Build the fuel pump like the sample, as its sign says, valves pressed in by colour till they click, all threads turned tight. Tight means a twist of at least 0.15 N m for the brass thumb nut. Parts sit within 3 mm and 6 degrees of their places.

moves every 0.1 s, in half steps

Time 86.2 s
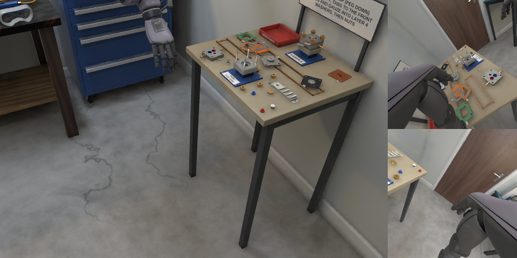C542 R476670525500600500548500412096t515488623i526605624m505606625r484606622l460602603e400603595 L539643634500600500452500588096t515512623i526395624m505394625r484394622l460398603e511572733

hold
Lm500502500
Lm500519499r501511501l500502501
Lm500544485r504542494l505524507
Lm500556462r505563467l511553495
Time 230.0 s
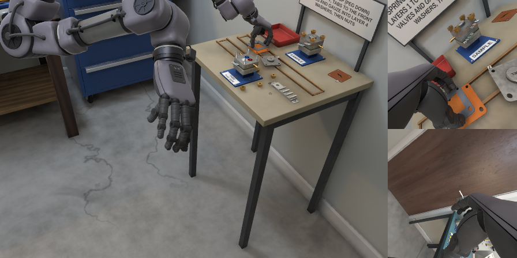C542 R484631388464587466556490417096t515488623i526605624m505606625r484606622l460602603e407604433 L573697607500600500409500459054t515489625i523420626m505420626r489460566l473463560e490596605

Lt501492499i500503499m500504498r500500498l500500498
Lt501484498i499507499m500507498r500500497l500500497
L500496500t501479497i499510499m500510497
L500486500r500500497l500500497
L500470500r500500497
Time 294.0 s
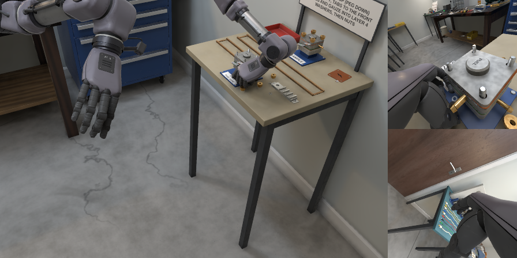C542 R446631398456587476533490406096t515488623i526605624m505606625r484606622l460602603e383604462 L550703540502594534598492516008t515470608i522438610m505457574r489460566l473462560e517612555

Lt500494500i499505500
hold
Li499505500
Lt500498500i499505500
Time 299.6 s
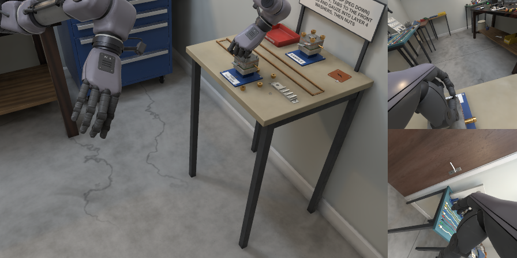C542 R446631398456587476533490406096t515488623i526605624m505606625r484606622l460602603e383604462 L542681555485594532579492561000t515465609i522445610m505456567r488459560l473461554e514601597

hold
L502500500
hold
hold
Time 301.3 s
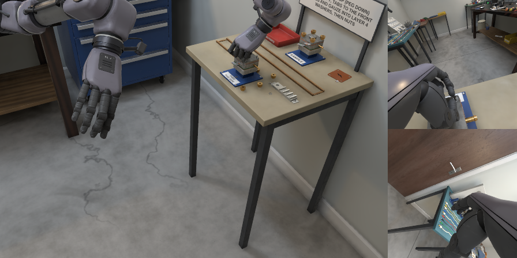C542 R446631398456587476533490406096t515488623i526605624m505606625r484606622l460602603e383604462 L542682555486594531579492560004t516467608i522442608m505455569r489459562l473462556e514602596

Lt500505501i501488504m500500505r500501505l500501504
Li500496501m500501504
Li500500501
Li500501500
hold
L500498500
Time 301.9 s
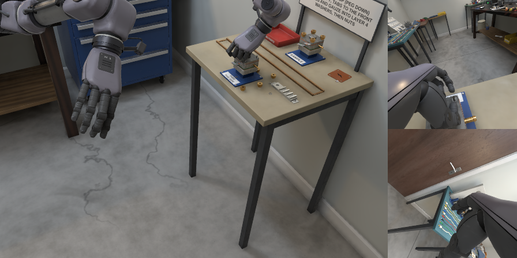C542 R446631398456587476533490406096t515488623i526605624m505606625r484606622l460602603e383604462 L542683555486594532579492561010t515471608i522436610m505456574r489460566l473462559e514602596

L500490500
L502478498
L511464491496492498500
L524458478492482497500
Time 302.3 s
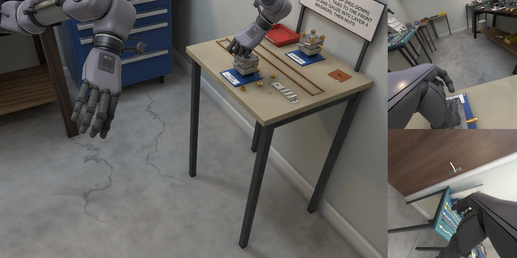C542 R446631398456587476533490406096t515488623i526605624m505606625r484606622l460602603e383604462 L543678554486594530578492562010t515471608i522436610m505456574r489460566l473462559e515600600

L549468460488466495500
L569486438483452491500
L580496429481444488500
L580502427481442486500
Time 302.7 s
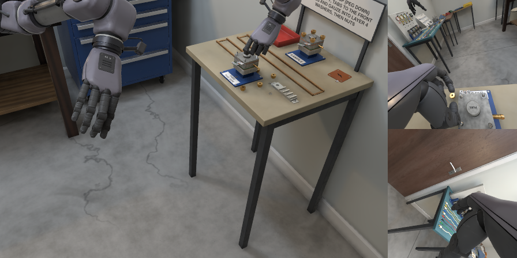C542 R446631398457587476533490406096t515488623i526605624m505606625r484606622l460602603e383604462 L556674542484598516555495583010t515471608i522436610m505456574r489460566l473462559e524595603

L577508431483444483500
L569518436485448483500
L559536443489454485500
L548550454491464487500
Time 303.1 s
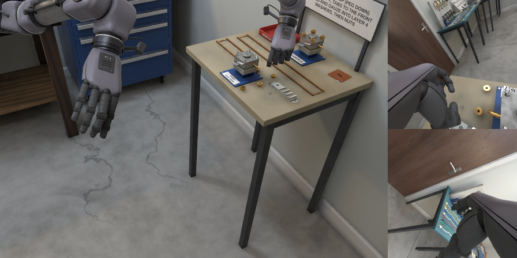C542 R446631398456587476533490406096t515488623i526605624m505606625r484606622l460602603e383604462 L571678529492600501520501598010t515471608i522436610m505456574r489460566l473462559e525598598

L537566463493472489500
L526572474497480490500
L515562485500488494500
L507542491500494496500
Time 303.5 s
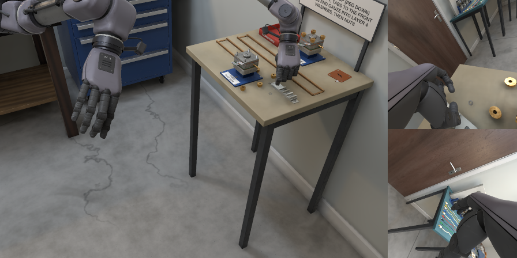C542 R446631398456587476533490406096t515488623i526605624m505606625r484606622l460602603e383604462 L577691523497600497505503600010t515471608i522436610m505456574r489460566l473462559e523605586

L504522498
L500508500
hold
hold
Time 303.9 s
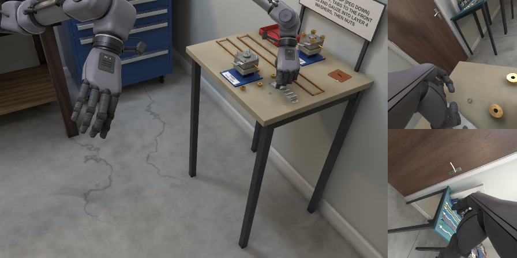C542 R446631398456587476533490406096t515488623i526605624m505606625r484606622l460602603e383604462 L578694522499600497504503600010t515471608i522436610m505456574r489460566l473462559e522606584

L492512501
L484524501
L476538500
L478544500
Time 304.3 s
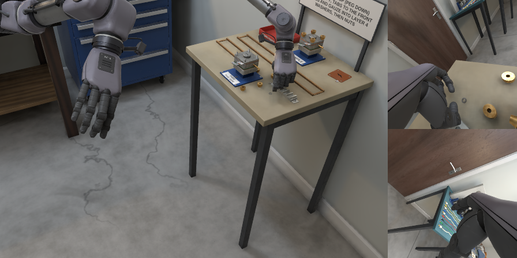C542 R446631398456587476533490406096t515488623i526605624m505606625r484606622l460602603e383604462 L575698523499600497504503600010t515471608i522436610m505456574r489460566l473462559e521607582

L486538499
L496524500
L500512500
hold
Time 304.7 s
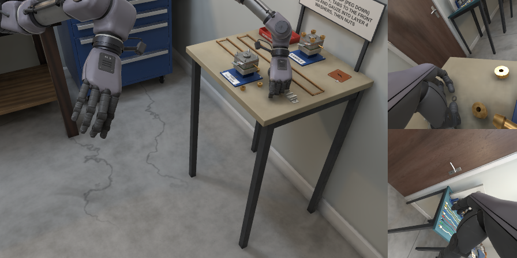C542 R446631398456587476533490406096t515488623i526605624m505606625r484606622l460602603e383604462 L573704523499600497504503600009t515471608i522436610m505456574r489460566l473462559e521608578

hold
Lt500499500i500502500
Lt500496500i500505500
hold
Lt500496500i500505500
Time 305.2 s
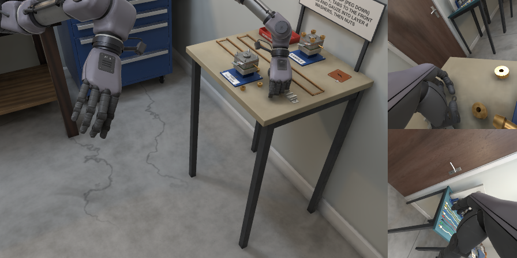C542 R446631398456587476533490406096t515488623i526605624m505606625r484606622l460602603e383604462 L573704523499600497504503600004t515467608i522440610m505456574r489460566l473462559e521608578

Li500505500
Lt500498500i500505500
Lt500497500i500505500
Lt500497500i500505500
